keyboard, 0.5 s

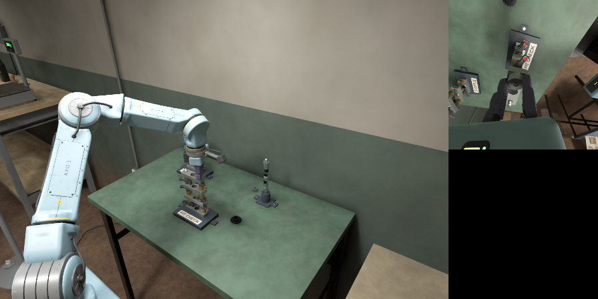R -115 566 882, 0 100 1, -21 1 -98, 24. Base. Camera 767, -2 47 88, 100 5 0

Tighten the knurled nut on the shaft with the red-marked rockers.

> a6 w3 e37 x24
